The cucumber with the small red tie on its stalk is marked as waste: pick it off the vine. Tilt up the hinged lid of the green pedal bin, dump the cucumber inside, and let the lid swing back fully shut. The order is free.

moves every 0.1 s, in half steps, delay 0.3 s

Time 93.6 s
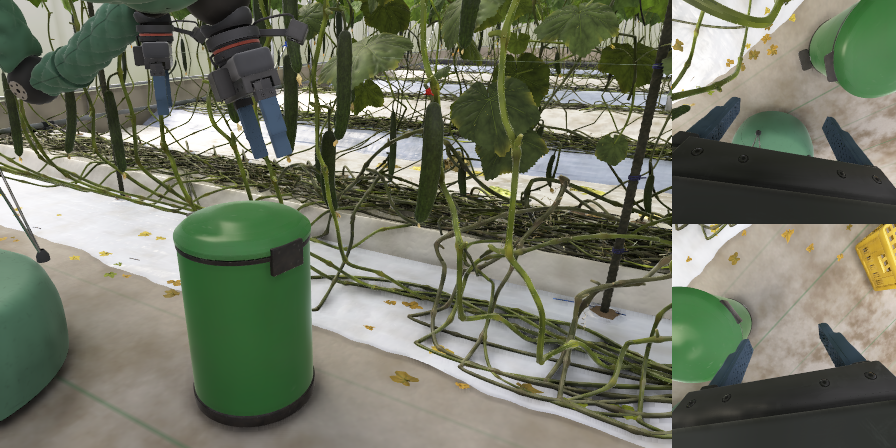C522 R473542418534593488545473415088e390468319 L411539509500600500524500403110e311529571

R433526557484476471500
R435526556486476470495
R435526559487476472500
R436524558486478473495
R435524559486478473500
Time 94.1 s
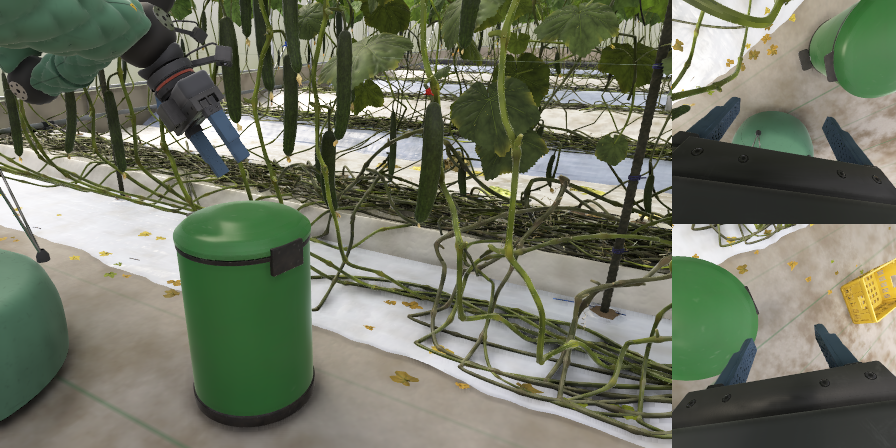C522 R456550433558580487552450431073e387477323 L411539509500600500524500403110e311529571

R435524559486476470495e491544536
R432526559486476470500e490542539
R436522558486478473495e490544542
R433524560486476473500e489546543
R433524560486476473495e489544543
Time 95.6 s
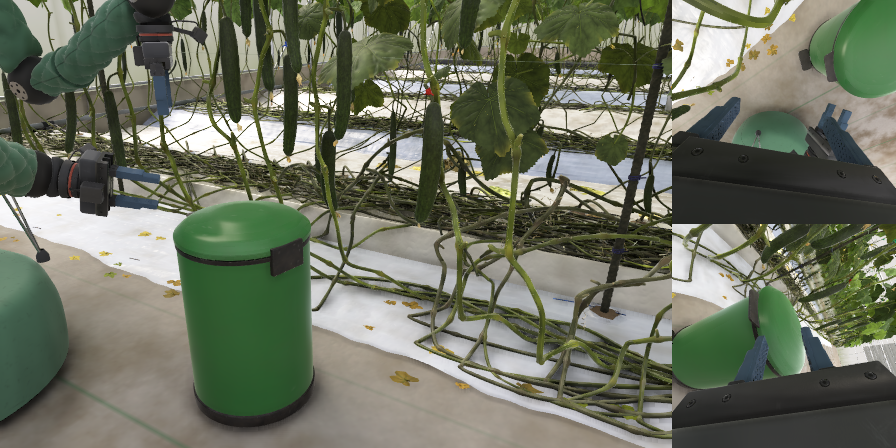C522 R414574475596518520520403487045e380507354 L411539509500600500524500403110e311529571

R507544518489482480500
R509534511491488486500
R505518506494492492500
hold
hold
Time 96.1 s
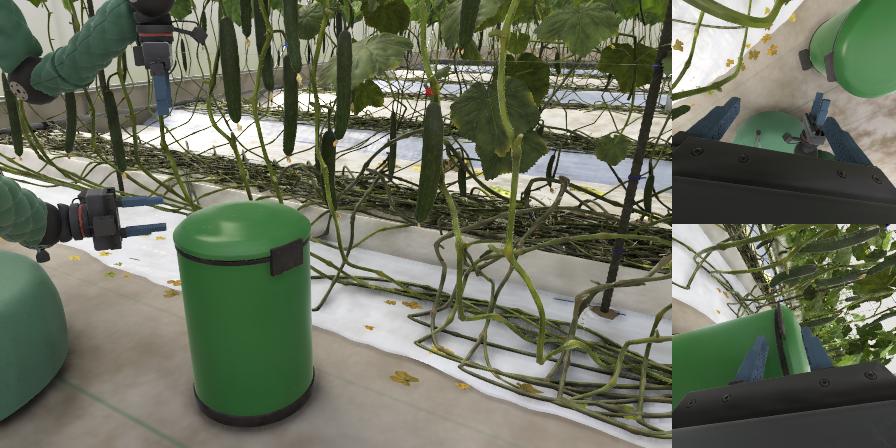C522 R414586480594501535501400499045e381511363 L411539509500600500524500403110e311529571

R500498500
R500498500500500500496
R508498504
R519496510502502499492
R535494518e516498520
R549494525501500502494e525494524
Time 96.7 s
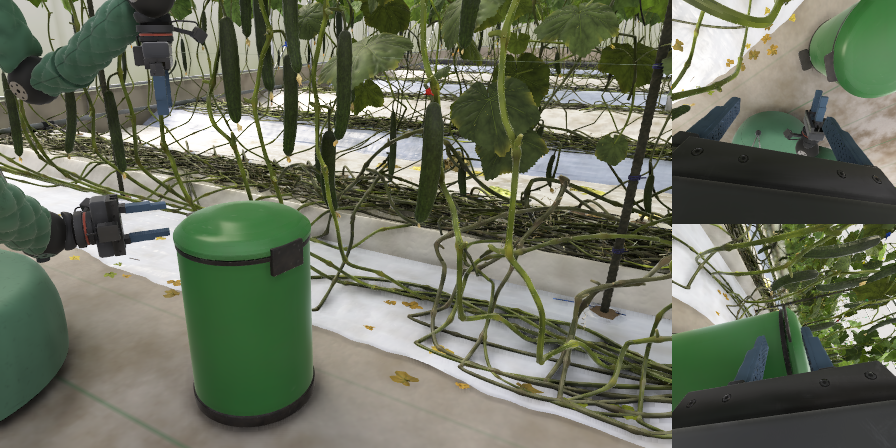C522 R415587481593500536500400500045e382510363 L411539509500600500524500403110e311529571

R556494524e525492524
R552496522500500500492e518496522
R540496517e515498519
R534496513500500500494
R522496508
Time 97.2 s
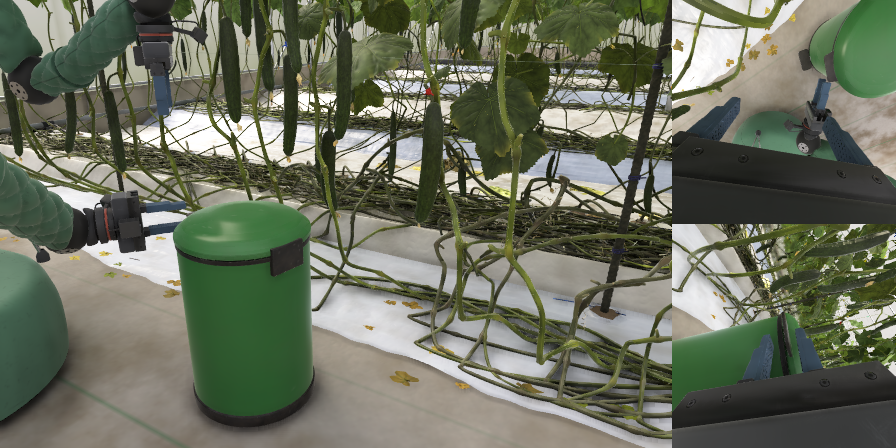C522 R426587485593500536500400499024e387509368 L411539509500600500524500403110e311529571

hold
hold
R498498501500500500492
hold
R498498501500500500497
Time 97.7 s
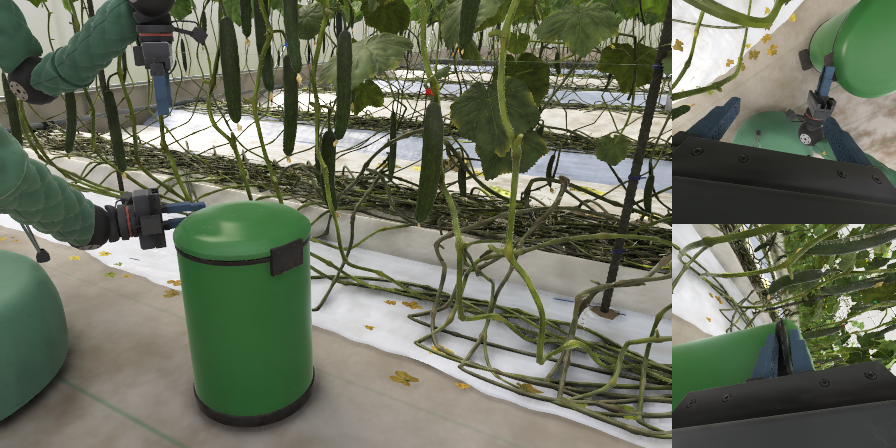C522 R432586488593500536500400499017e388509370 L411539509500600500524500403110e311529571

hold
R500500500500500500497
R500490500503500503500
R500476500508500506500
R502452496514500514500
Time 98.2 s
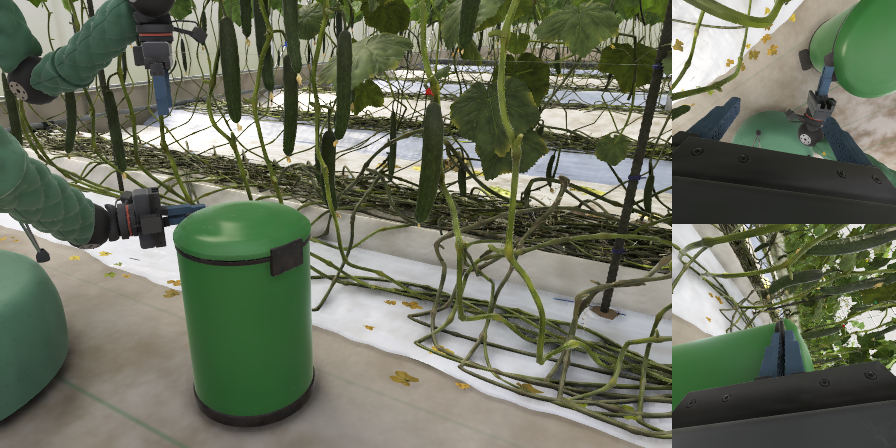C522 R432586488593500536500400500005e388509370 L411539509500600500524500403110e311529571

R505434493521500519500e515470459
R510422490525500524500e519462451
R514418486525500524500e518458446
R519416482526500525500e516456440
R522418477527500527500e516452440
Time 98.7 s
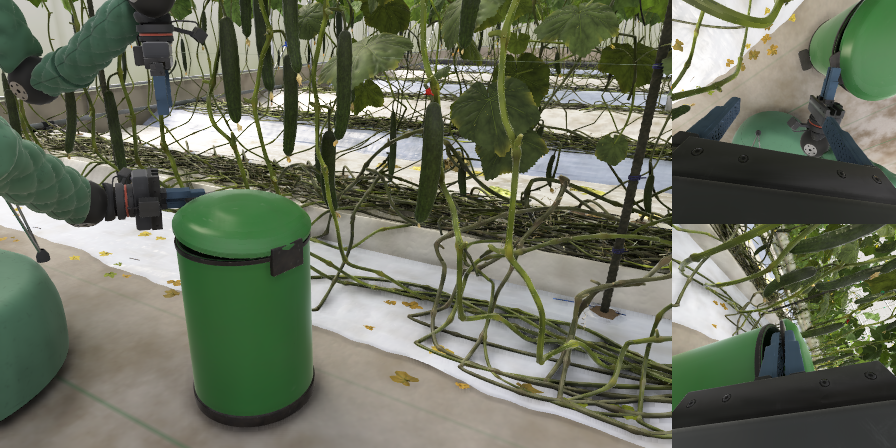C522 R433574487593509536514402487005e391503361 L411539509500600500524500403110e311529571

R527422473526500525500e513450440
R531422469529500526500e513444437
R536428465527500524500e510444440
R541430461526502525500e509442438
R544432456527502527500e505440437
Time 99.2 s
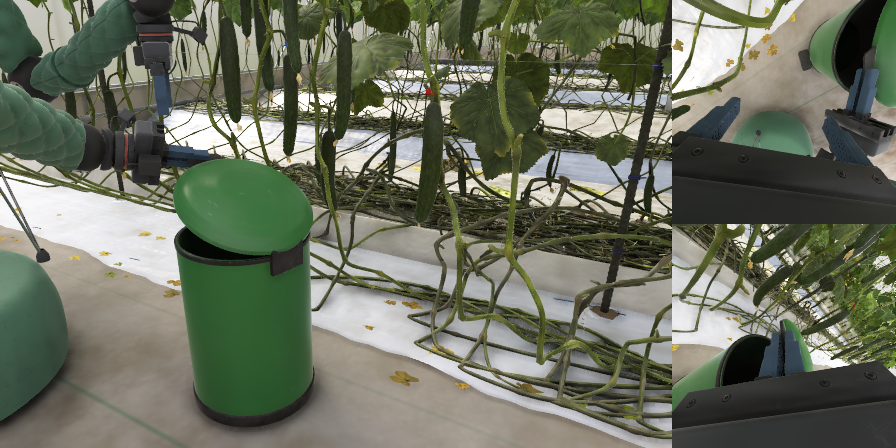C522 R438554482589522540537414466005e394490345 L411539509500600500524500403110e311529571

R546438455529502526500e503440438
R550442451527502524500e500438440
R552448450526502525500e496438444
R556452446527504527500e493438444
R555460444526504525500e489442449
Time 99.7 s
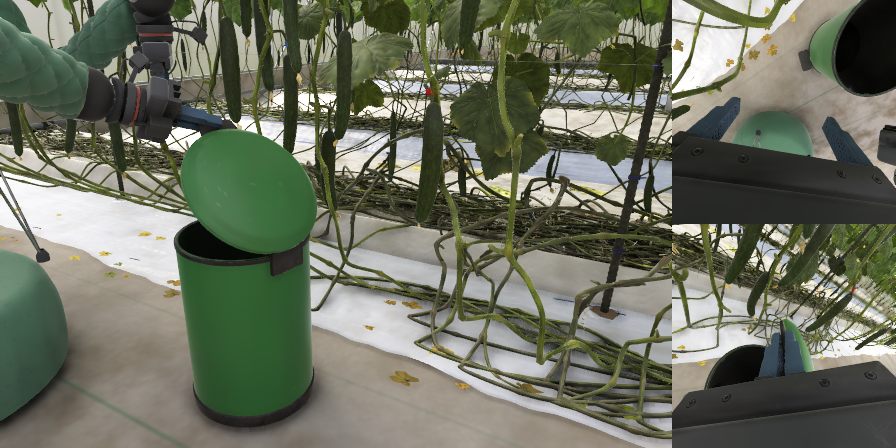C522 R448537472582532547555435448005e396474329 L411539509500600500524500403110e311529571

R558464442526504525500e488444450
R560470441526504525500e483450454
R560476438526504525500e483454457
R560482438526504525500e482458463
R562488434526504528500
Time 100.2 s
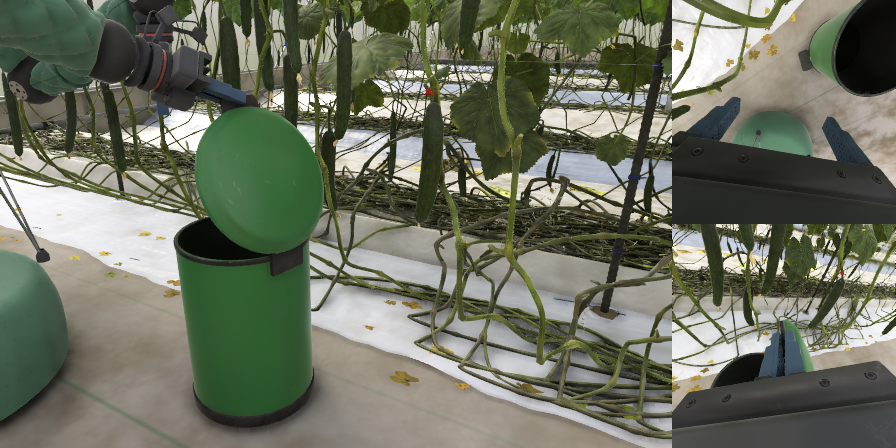C522 R462526459573539556568464436005e393458315 L411539509500600500524500403110e311529571

R560494435524504527500
R554500440522502523500
R545504448518502522500
R528506464511502514500
R510506481
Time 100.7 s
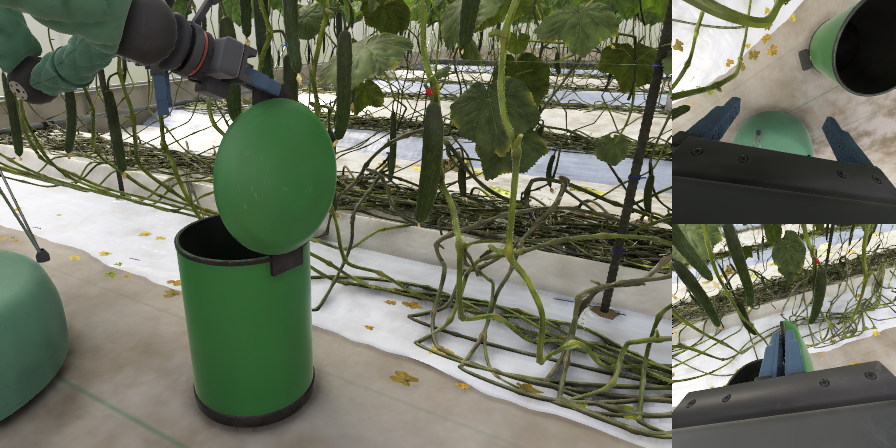C522 R478522444564541564572495431005e388448307 L411539509500600500524500403110e311529571

hold
R497506497498500501500
hold
hold
R496504498498500501526
R497502497500500500500
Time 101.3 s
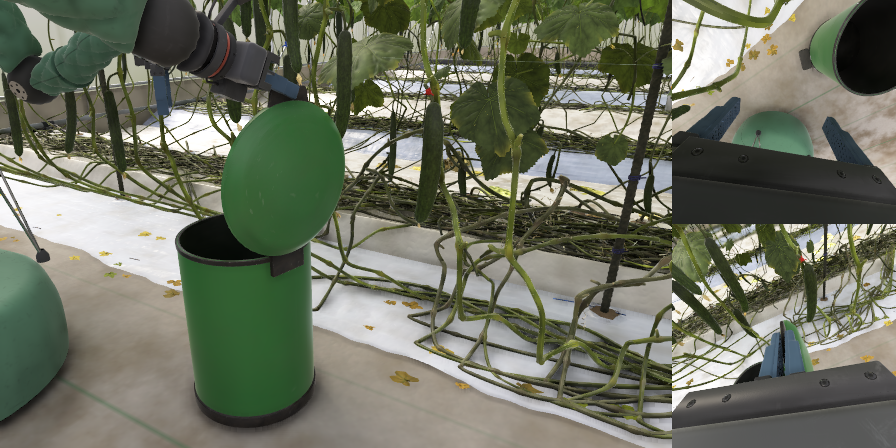C522 R482522440562541567572504430005e387448305 L411539509500600500524500403110e311529571

R498498494500500500529
R493488488
R482480478500500500511
R470472463
R472468453499498498506
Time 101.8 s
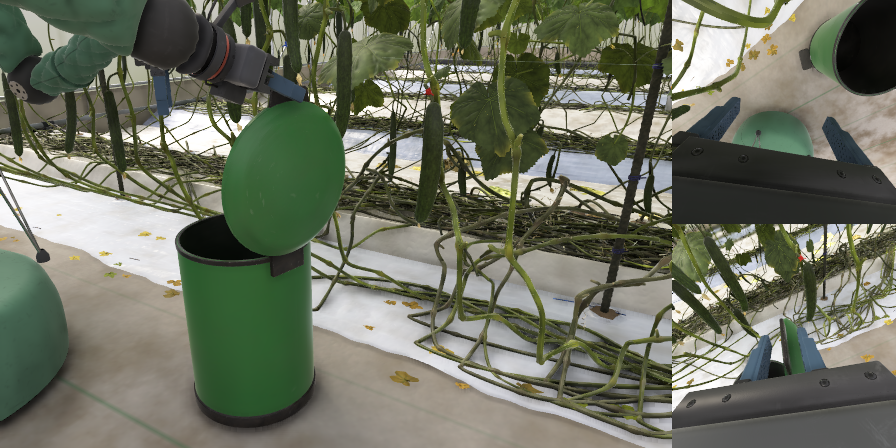C522 R481522438562541567572504430035e386447304 L411539509500600500524500403110e311529571

R516482469497494500500
R568502498496492501505 L500498500
R599514520496490501500
R603518524494490502505
R601520523494488502500 L497498500
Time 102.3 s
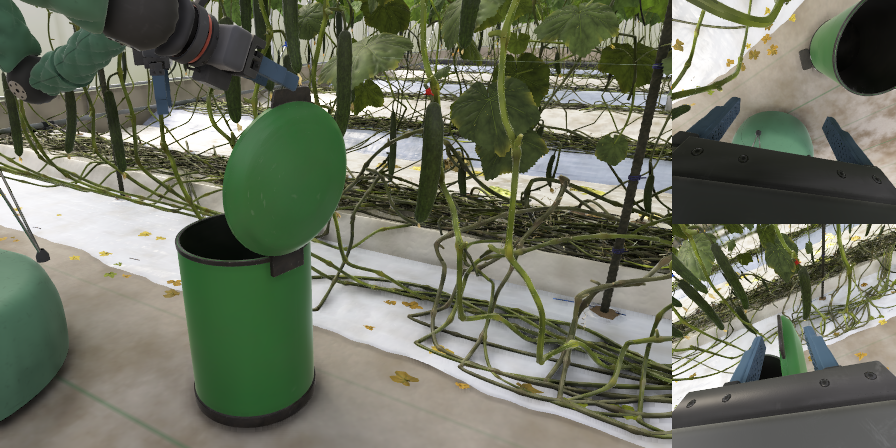C522 R483518431560542568574504433057e385441301 L411539509500600500525500403110e311529571

R601518526494488502505
R598524531493488501500
R600524537493490501506
R594528545491488502500e586498595
R587530550488486502506
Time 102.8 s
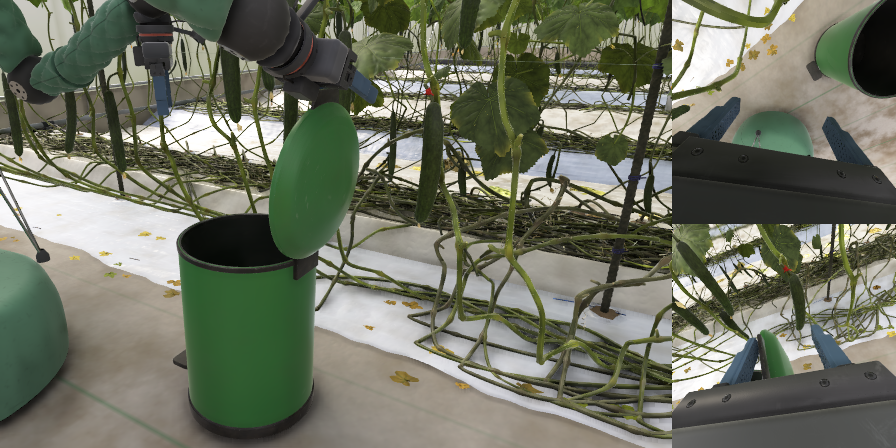C522 R509524438551546573581503442069e406436317 L411539509500600500524500403110e311529571

R573532554488486502500
R557536551490488500503
R540536542490490500500
R525536531492492499500
R508530516
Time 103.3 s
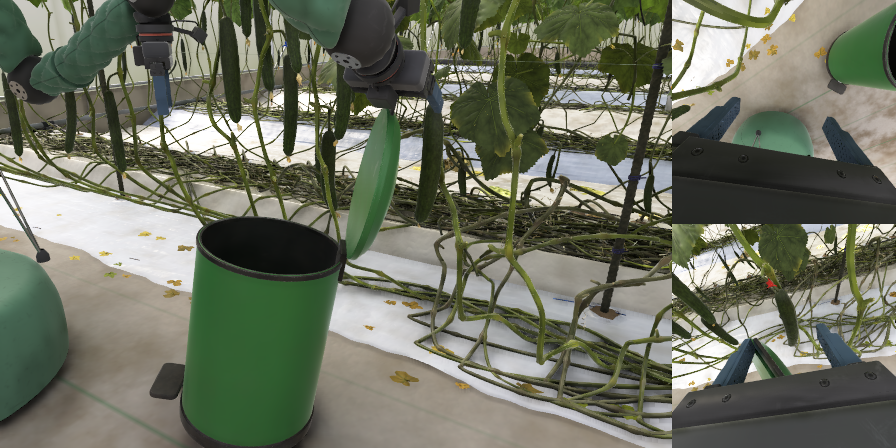C522 R530529450540551576588502453085e425435339 L411539509500600500524500403110e311529571

R497526505
hold
hold
R493518498
R495512497
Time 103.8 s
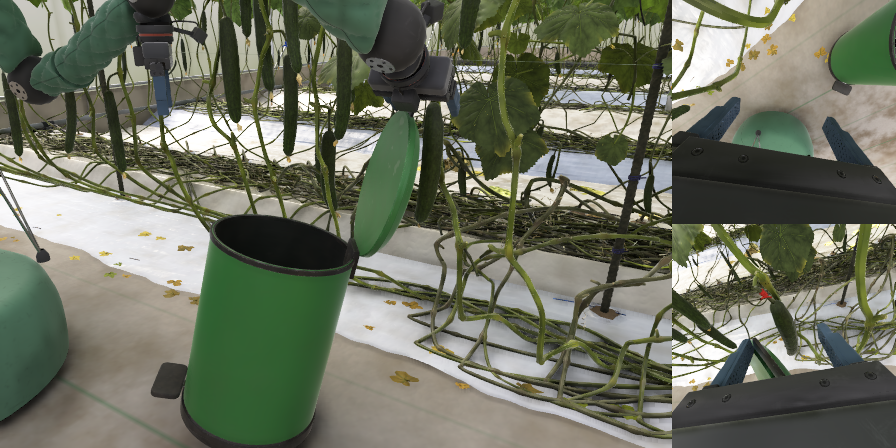C522 R535530455537552577589503455085e429436346 L411539509500600500524500403110e311529571

R496508498
R496504498492498496500
L498496501
hold
hold
hold
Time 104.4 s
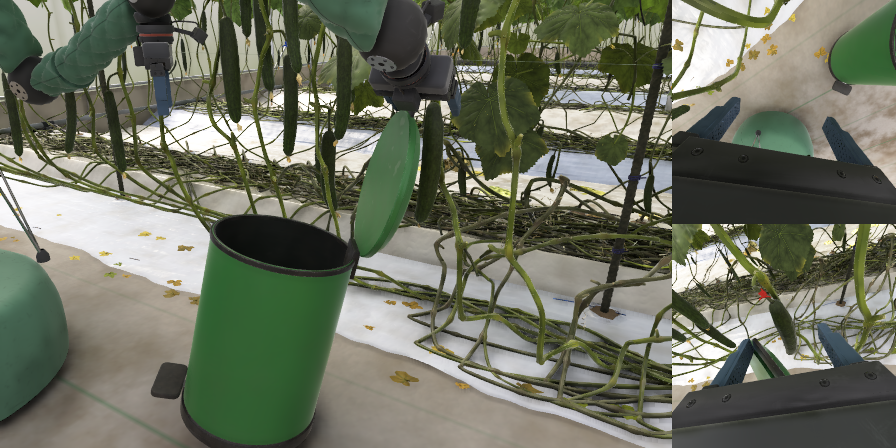C522 R535530454536553577590502456086e430434346 L411539509500600500524500403110e311529571

R499498496
R503494487
R502492480
R501492476
R497492471
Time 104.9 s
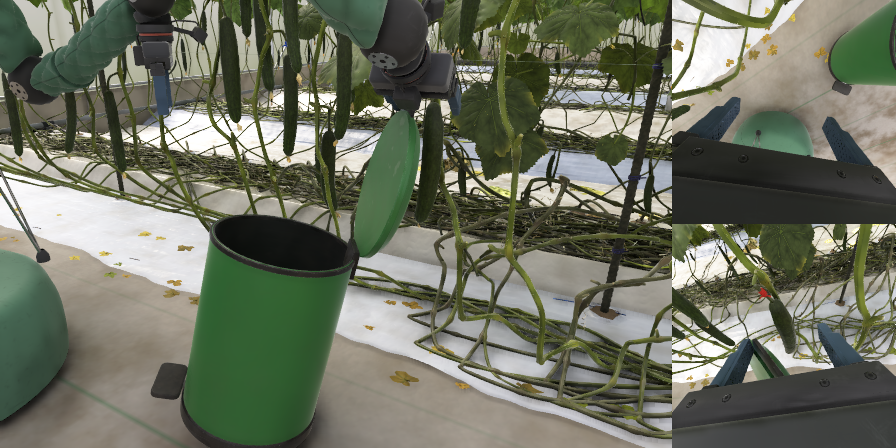C522 R535530453536554576590501457086e430433346 L411539509500600500524500403110e311529571

R493494467
R490494462
R486494457
R479494458
R473494458
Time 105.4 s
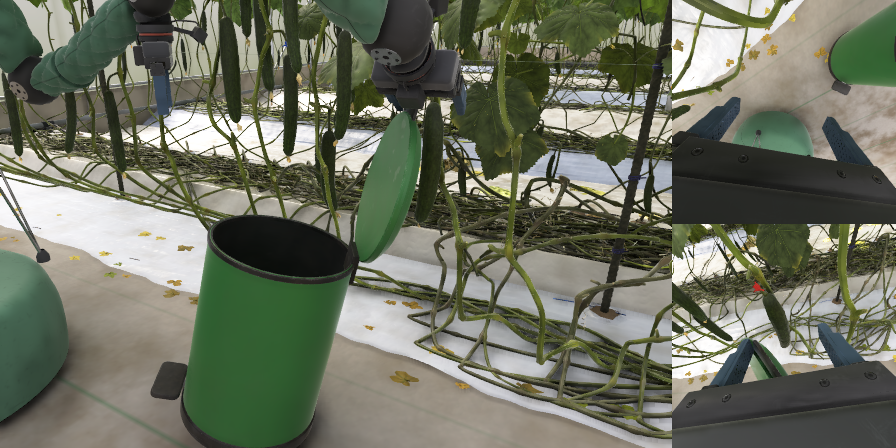C522 R535529446536554576590500457086e427431340 L411539509500600500524500403110e311529571

R468494461
R464496465
R459496472
R457496473
R458496480
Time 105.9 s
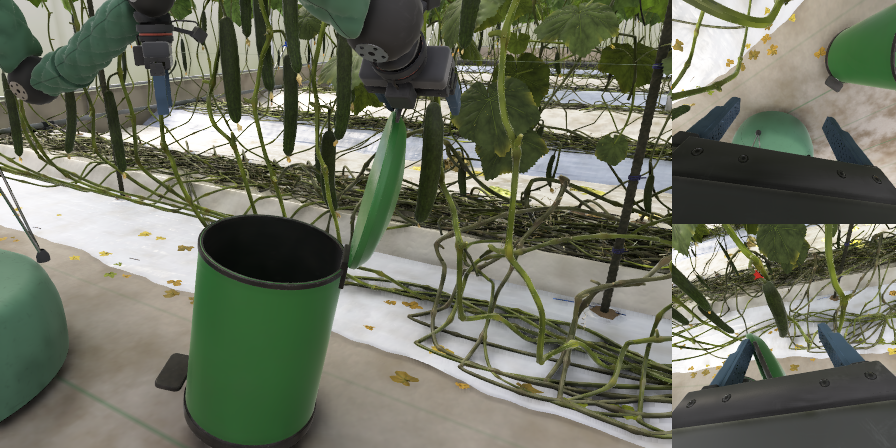C522 R529527436536554576590501457086e421429331 L411539509500600500524500403110e311529571

R460498486
R462498492
R468500493
R477498498
R484498500
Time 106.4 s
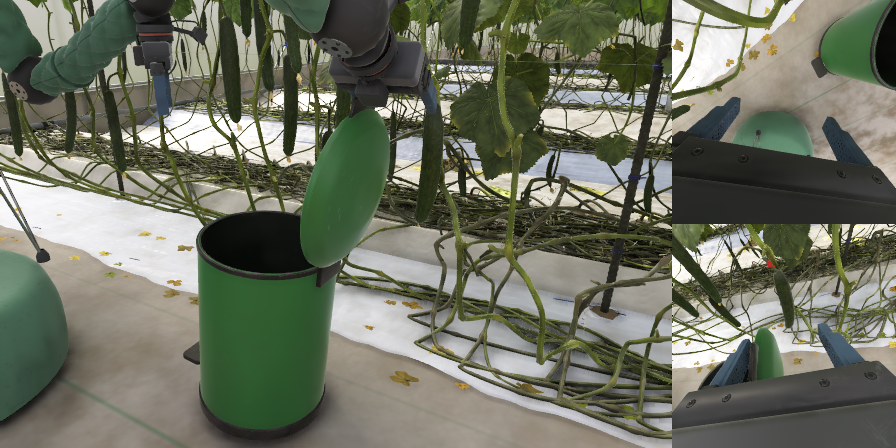C522 R519526431536554576590501456086e415427323 L411539509500600500524500403110e311529571

R490498500
hold
hold
hold
R494498502
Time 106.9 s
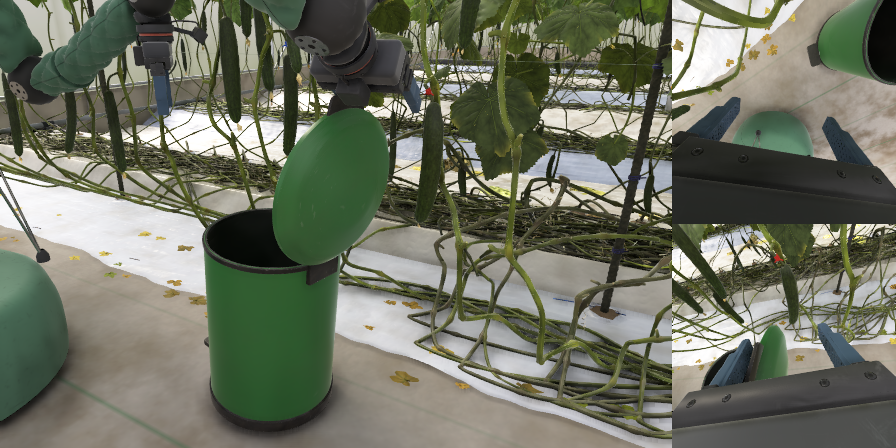C522 R515525431537554576590501456086e414426321 L411539509500600500524500403110e311529571

R489498506
R482498510
R479496512
R476498515
R474498519
R474498516
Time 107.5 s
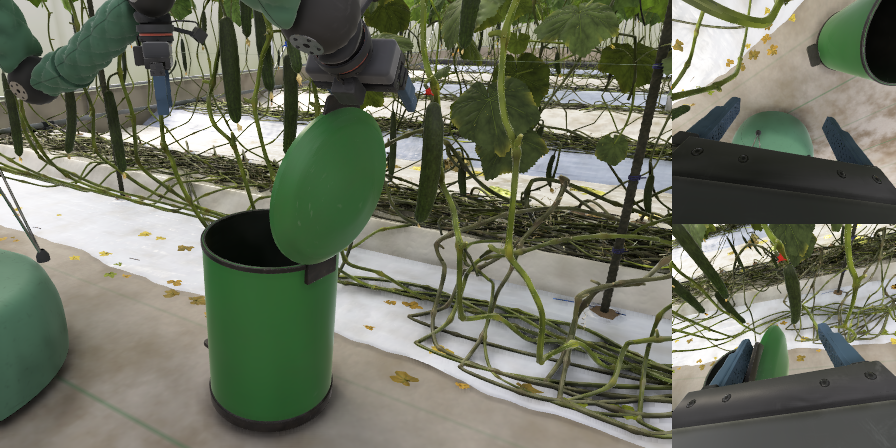C522 R513525432537554576590500456086e413425320 L411539509500600500524500403110e311529571

R476498515
R482500512
R485500510
R485500510
R485500507
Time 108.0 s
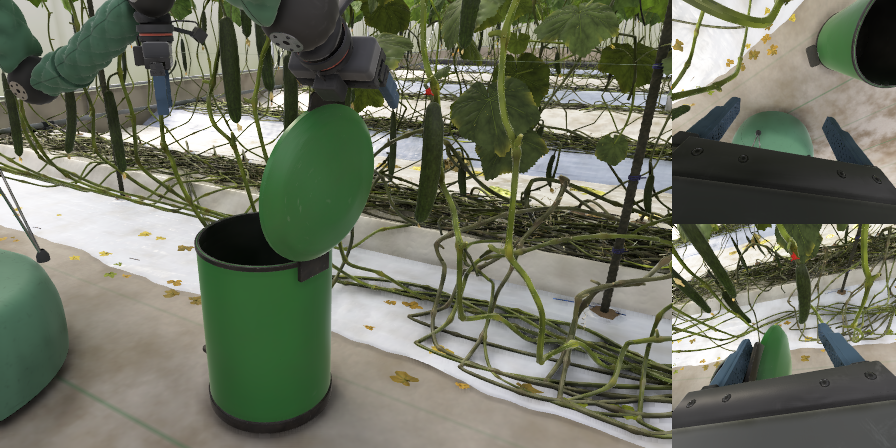C522 R507525436537554576590501456086e413424320 L411539509500600500524500403110e311529571

R485500507
R485498507
R487482506
R488458507
R492428509
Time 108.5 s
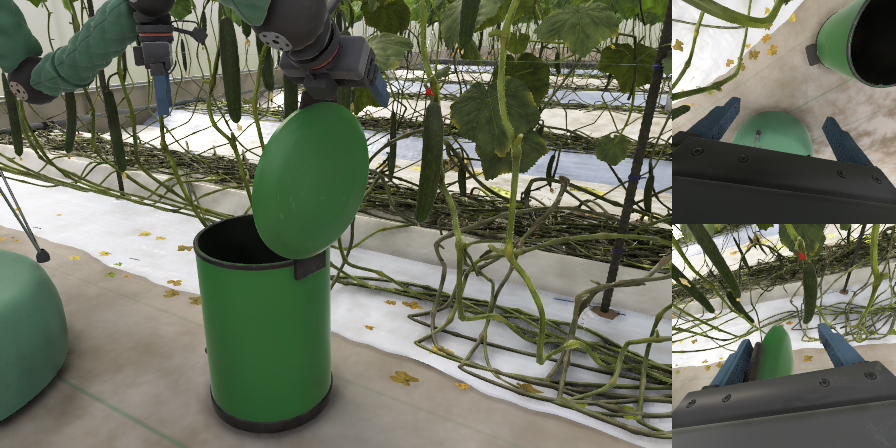C522 R505525439537554575590501456085e413424320 L411539509500600500524500403110e311529571

R501414507
R535430495
R569460480
R592488474
R599504478
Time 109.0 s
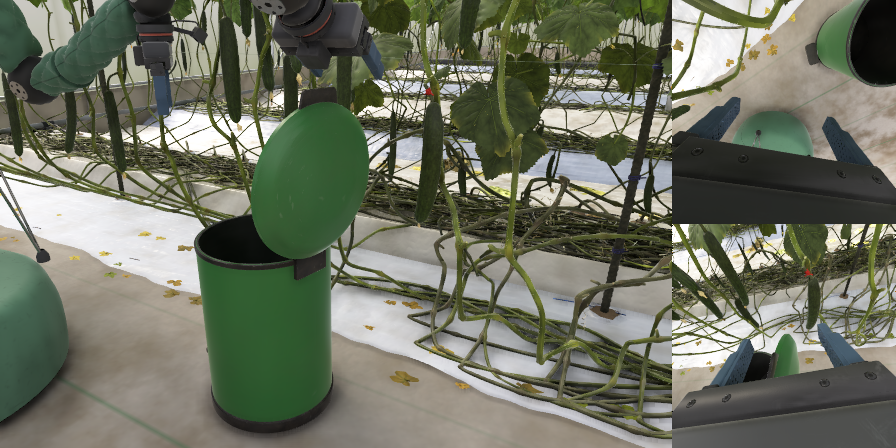C522 R504511440537554576590500456085e414411319 L411539509500600500524500403110e311529571

R588528497500498500500
R576544517500494500500
R554562544499492498500
R532572561499492498500
R516572567500494500500
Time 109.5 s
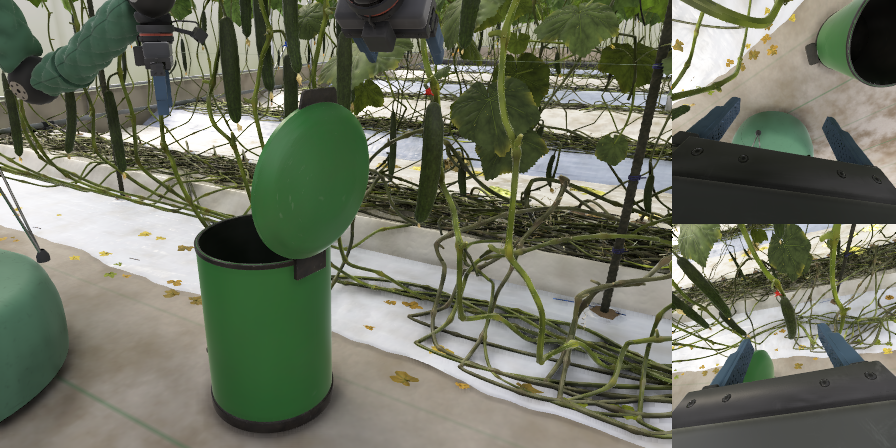C522 R527512436535554576591501458085e422418330 L411539509500600500524500403110e311529571

R511566564500494500500
R507550549499494498500
R505536535499496498500
R504514517
hold
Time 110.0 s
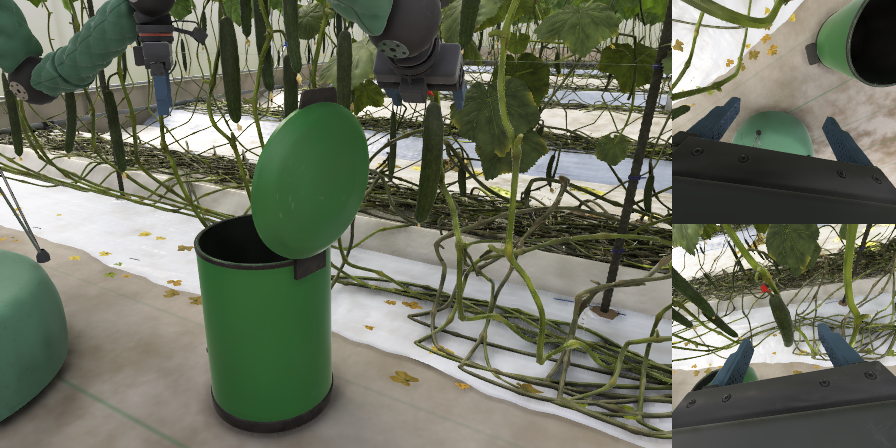C522 R535530450530554579593501464085e430433347 L411539509500600500524500403110e311529571

hold
R497496500
hold
hold
hold
R497494500
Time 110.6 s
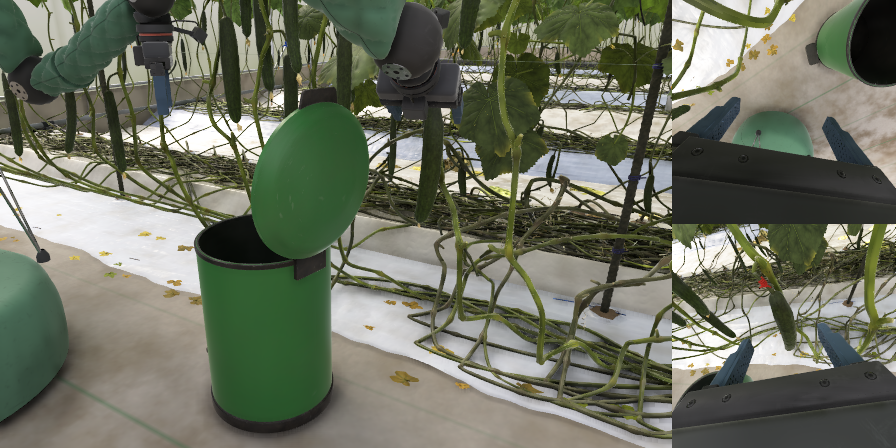C522 R535534454529554579594500465085e431435350 L411539509500600500524500403110e311529571

R497492500
hold
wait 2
R504504515
R511512532500498500494
R519524554
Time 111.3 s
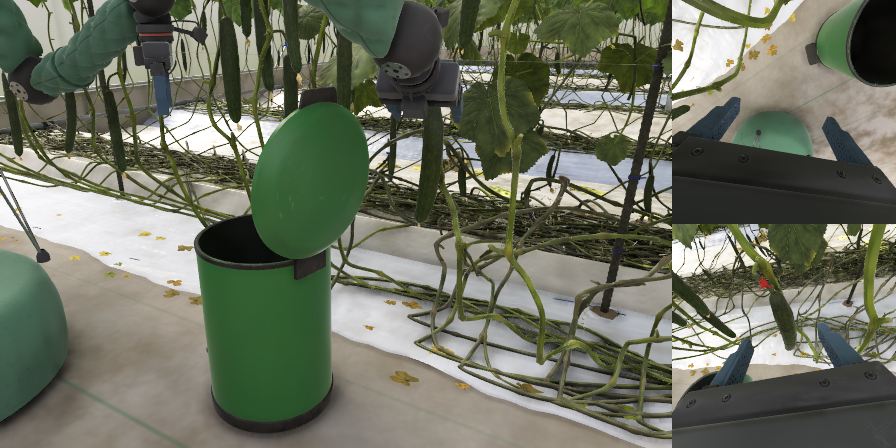C522 R535533454529554579594500465085e431435349 L411539509500600500524500403110e311529571

R523532566500500500492
R522536568
R520534559500500500492
R516524544
R509518534499500498492
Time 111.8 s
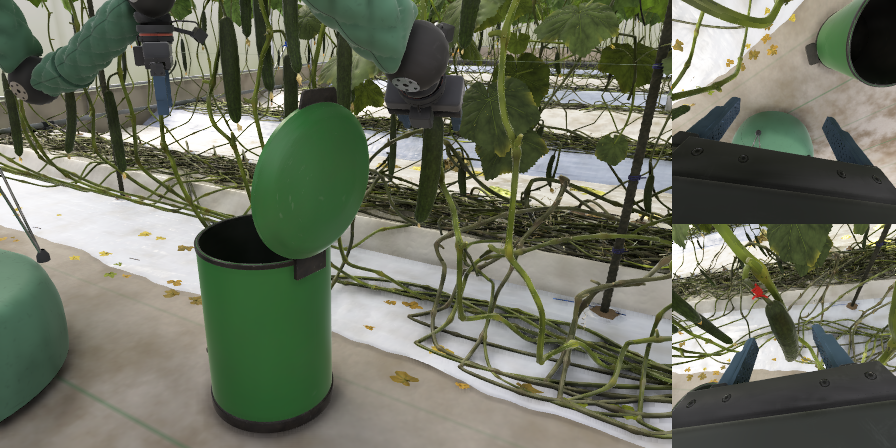C522 R540541466528554579594501466072e436442364 L411539509500600500524500403110e311529571

R504508517
R500500510500500500497
hold
R497496500500500500492
hold
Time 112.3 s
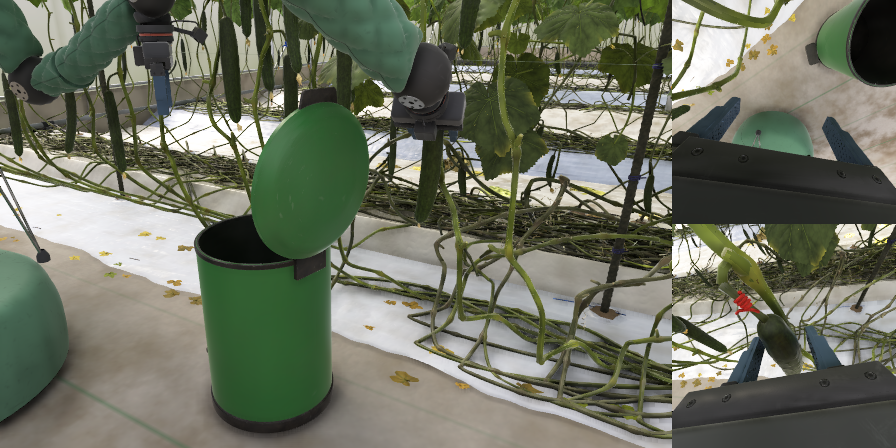C522 R543546474528554579594500466053e437447373 L411539509500600500524500403110e311529571

R497496500499500498492
R498496501
R498496501500500500492
hold
hold
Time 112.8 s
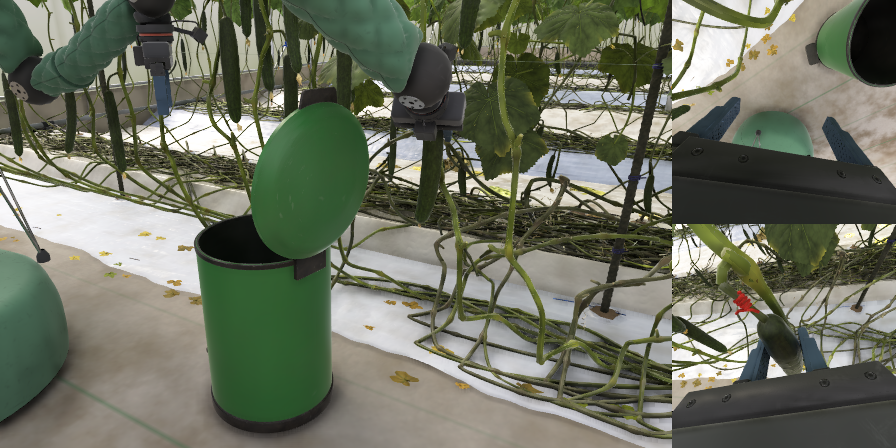C522 R543546474528554579594500466037e437447373 L411539509500600500524500403110e311529571

R497496497496500501500
R496496493490500503492
R494498487482500507500
R490500482476500509500
R490506475472500510500
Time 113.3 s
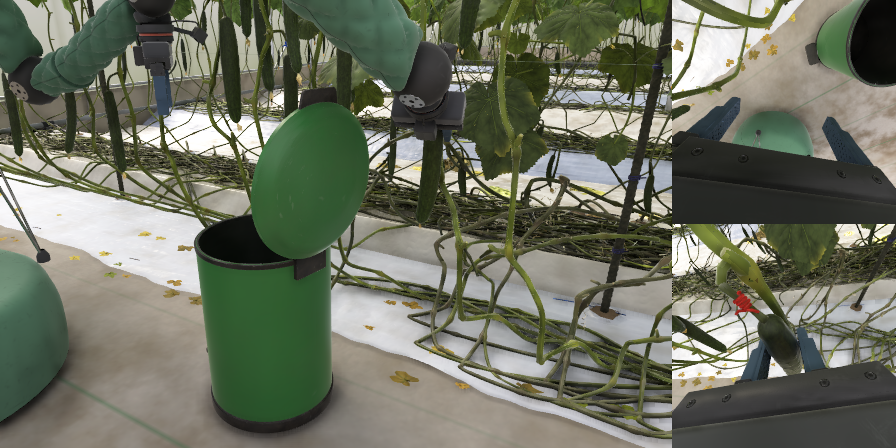C522 R543546473528557577594500466034e438444373 L411539509500600500524500403110e311529571

R488512473472500510500
R489518468474500509500
R488522463475500507500
R487494462485504504500
R481476451493508501500
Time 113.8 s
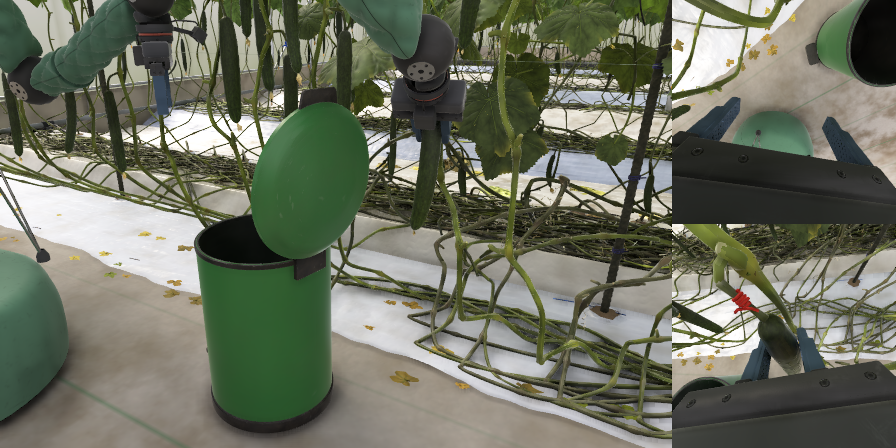C522 R541549467522575563594500466034e444429379 L411539509500600500524500403110e311529571

R482464437503512497500 L496496501
R485458432511514494500
R488458419515514493500
R490458412516516492500
R494460404518518490500
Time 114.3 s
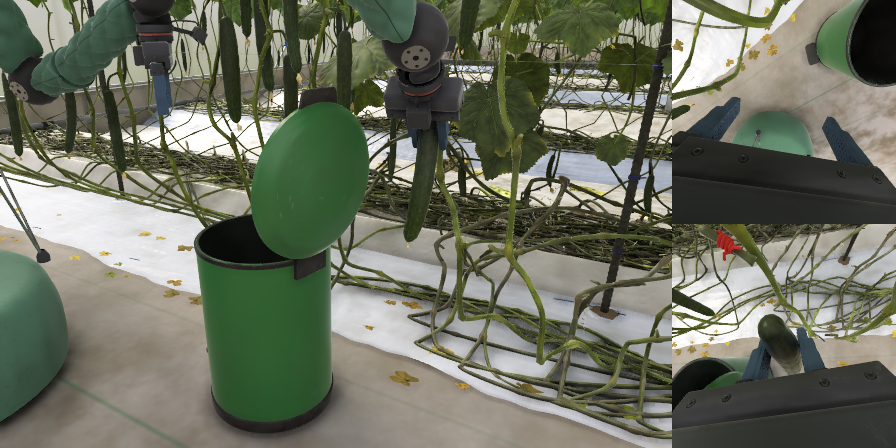C522 R537544453527577558591499459034e442418367 L411539509500600500524500403110e311529571

R497462404518518490500 L498498501
R498464406516516492500
R498468419514514491500
R497474440512510493500
R497482458509508495500
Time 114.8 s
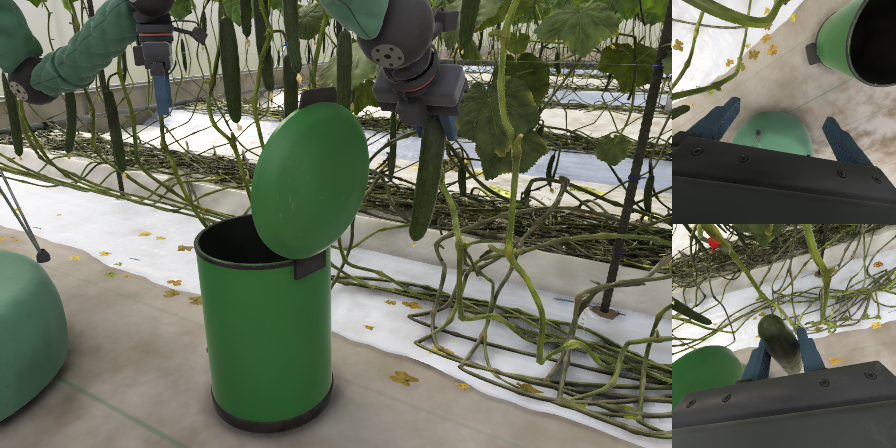C522 R536535429542565563584500445034e428422339 L411539509500600500524500403110e311529571

R499488480
hold
hold
hold
R497494500
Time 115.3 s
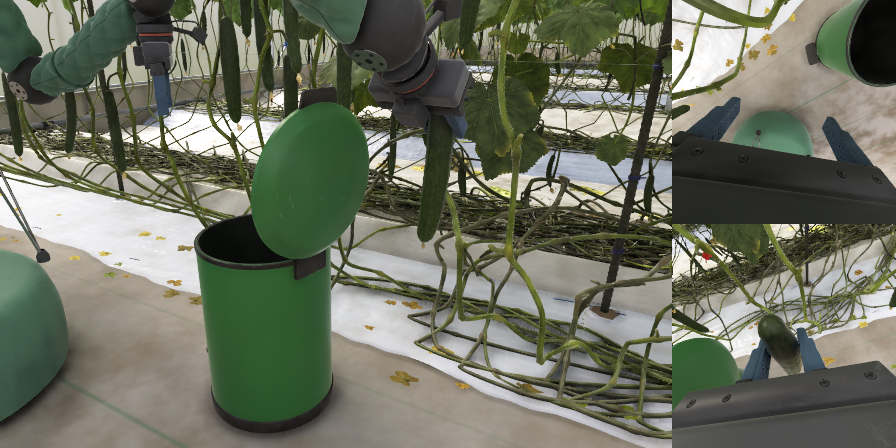C522 R536532419548560565580500440034e421426329 L411539509500600500524500403110e311529571

hold
R497494503
hold
R498494504
hold
hold
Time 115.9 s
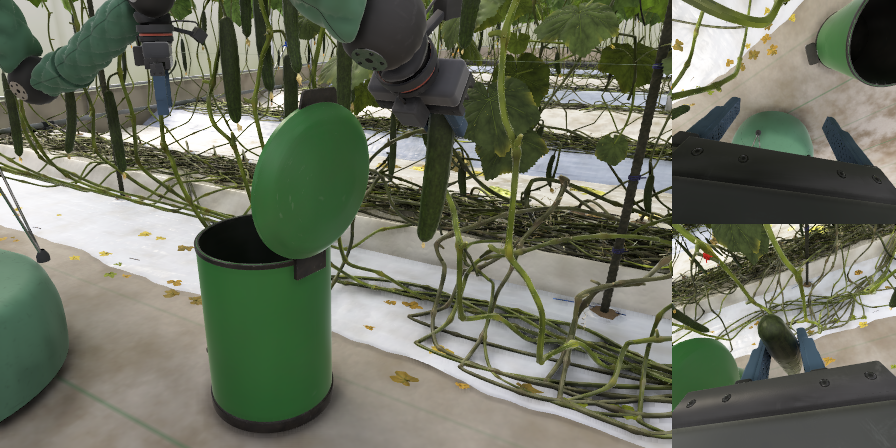C522 R536532419548560565580500441034e421426329 L411539509500600500524500403110e311529571

hold
R483494496500504500500
R466494490500510500500
R441490479500520500500
R422490471500526500500
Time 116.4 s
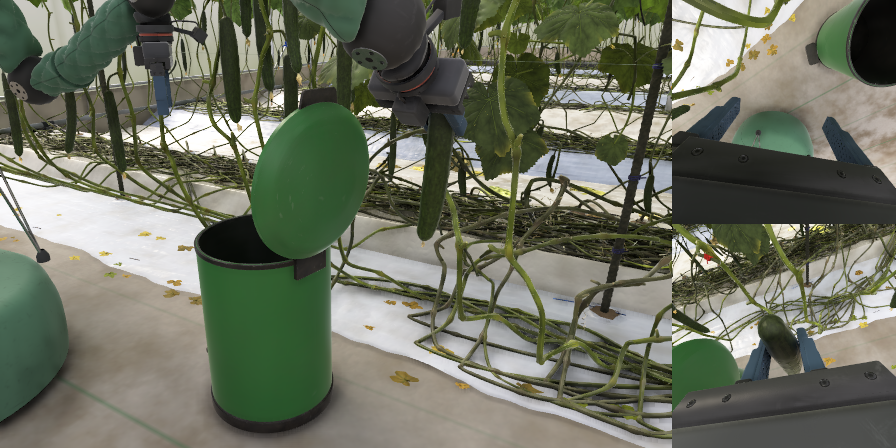C522 R535532419548560564580500440034e420425329 L411539509500600500524500403110e311529571

R408488467500530500500
R401488465500532500500
R397488463501534502500
R395490460501536502500e440504446
R396490461500536500500e442506452
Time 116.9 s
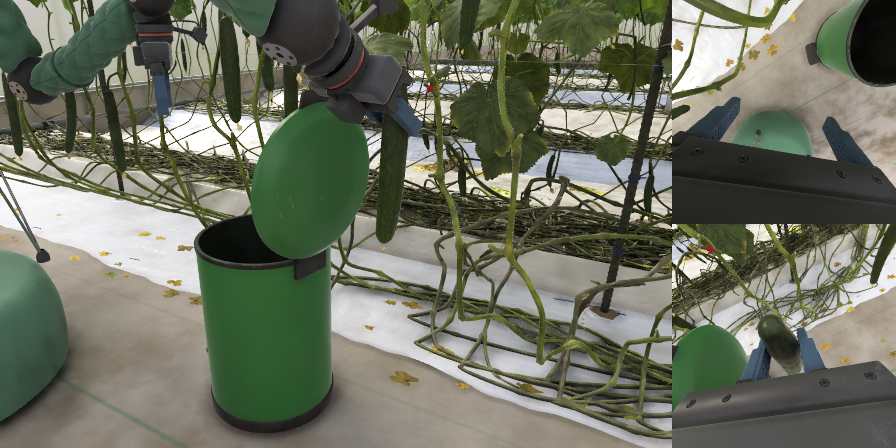C522 R515530412562560551564500423034e409420314 L411539509500600500524500403110e311529571

R396490461500534500500e447502458
R393490461500534500500e448504462
R393488461500536500500e451504465 L498498501
R395490467500534500500e463506476
R394492478500534503500
